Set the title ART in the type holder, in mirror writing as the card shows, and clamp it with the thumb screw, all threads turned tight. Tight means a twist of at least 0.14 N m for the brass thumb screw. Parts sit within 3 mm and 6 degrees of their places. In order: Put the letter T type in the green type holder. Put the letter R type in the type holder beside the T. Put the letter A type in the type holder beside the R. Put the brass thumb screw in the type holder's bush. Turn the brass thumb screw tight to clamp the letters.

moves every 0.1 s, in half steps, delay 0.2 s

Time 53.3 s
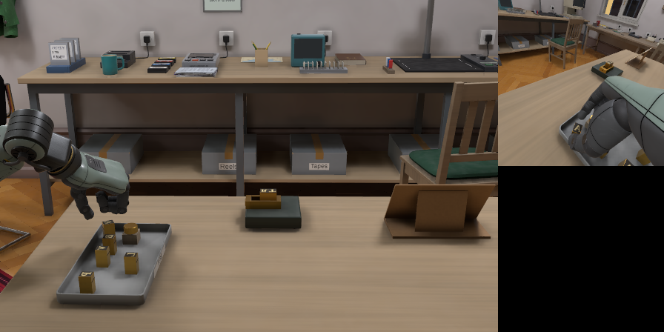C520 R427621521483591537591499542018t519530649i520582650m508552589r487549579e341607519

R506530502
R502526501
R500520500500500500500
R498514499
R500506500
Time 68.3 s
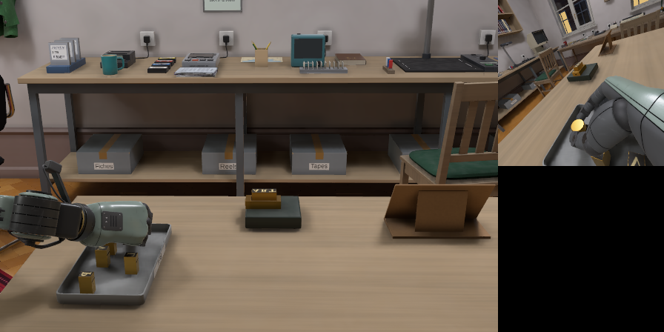C520 R441626517492558581599500510010t519535648i521575650m508552584r487548574e345605513

R540476525474476508500m500500496r500501497
R539486527474476508500
R537490526473476505500m500501497r500501497
R534494523473474503500
R532496522474474501500
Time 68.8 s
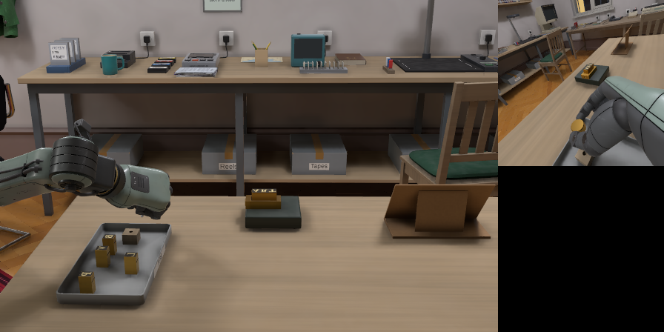C520 R448617522475571566596510526010t519535648i522575650m508552578r487550569e360600510

R530496524475474499500m500501499r500501499
R528498523475474499500
R526498522473474499500
R524498521474474497500
R523498523476474496500
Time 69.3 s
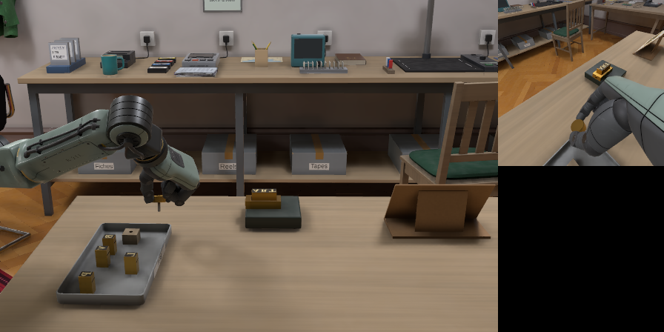C520 R456616527460583538587520546011t519535648i522575650m508554576r487551567e376592511

R523500523476474496500
R522500521476472496500
R520500520477472494500
R520500520477472494500
R520500522477472494500
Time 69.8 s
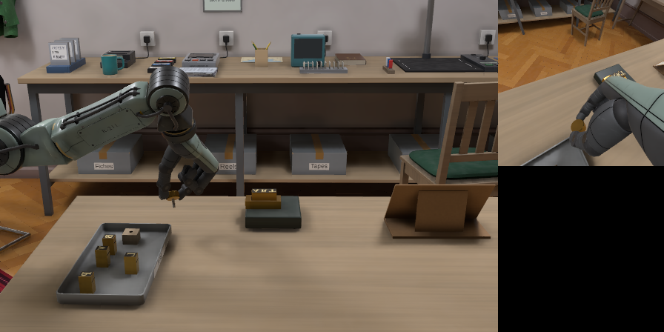C520 R462616532457590506573531561011t519535648i522575650m508554575r487551567e387586518

R520500522477472492500
R518502519478472490500
R517502519478472490500
R516502521480470491500
R516502521481470489500
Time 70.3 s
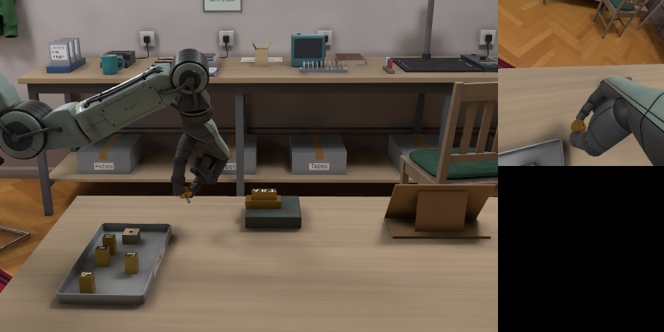C520 R468616536466591476558541571011t519535648i522575650m508554575r487551567e393581527

R517502519481470489500t504522494
R515502518483470489500
R515504518483470488500
R517504517483470488500
R515504516483470488500
